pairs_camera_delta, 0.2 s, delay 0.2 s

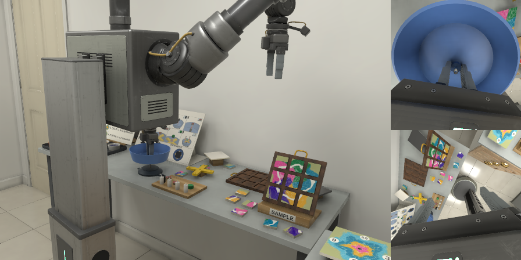R 252 -182 1058, -2 97 24, 1 24 -97, 110. L -224 124 1634, -2 97 25, 48 22 -85, 23. Base. Camera 1415, 2 -97 -24

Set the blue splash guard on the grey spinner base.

R: position x=+0 y=+0 z=+0 | L: position x=-1 y=+44 z=+11 rotation rx=+0.1 ry=+0.0 rz=-0.1 grip=-22 | base forward=+0 left=+0 turn_left=+0.0
